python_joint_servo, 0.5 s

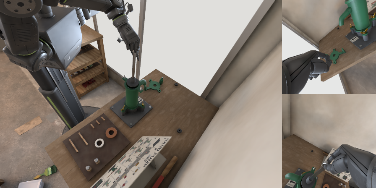R joints 153 17 -127 108 106 -74 118, 483 -74 491, 11 13 -99, 74 -67 0, 0, tips 13 35 104, 15 42 105, 5 38 53, -9 36 47, -18 35 43. L joints 99 84 -121 127 58 -39 32, 429 286 203, 0 0 -100, -91 42 0, 0, tips 28 -65 80, 24 -89 104, 5 -34 54, -8 -31 49, -19 -32 46. Torso joints 800. Base. Camera 562 -610 839, -3 64 -77, 99 14 7
right.servo_j([2.662, 0.298, -2.220, 1.891, 1.855, -1.296, 2.063])
right.gripper.move(0.000)
right.move_thumb(0.013, 0.035, 0.104)
right.move_index(0.015, 0.042, 0.105)
right.move_middle(0.005, 0.038, 0.053)
right.move_ring(-0.009, 0.036, 0.047)
right.move_little(-0.018, 0.035, 0.043)
left.servo_j([1.733, 1.464, -2.108, 2.223, 1.005, -0.675, 0.559])
left.gripper.move(0.000)
left.move_thumb(0.028, -0.065, 0.080)
left.move_index(0.024, -0.089, 0.104)
left.move_middle(0.005, -0.034, 0.054)
left.move_ring(-0.008, -0.031, 0.049)
left.move_little(-0.019, -0.032, 0.046)
torso.move(0.800)
base.move(0.000, 0.000, 0.000)

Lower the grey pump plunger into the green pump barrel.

right.servo_j([2.640, 0.293, -2.234, 1.932, 1.820, -1.265, 2.116])
right.move_thumb(0.018, 0.052, 0.096)
right.move_index(0.017, 0.027, 0.097)
left.move_thumb(0.028, -0.065, 0.079)
left.move_index(0.024, -0.093, 0.102)
left.move_ring(-0.008, -0.031, 0.050)
left.move_little(-0.018, -0.032, 0.047)
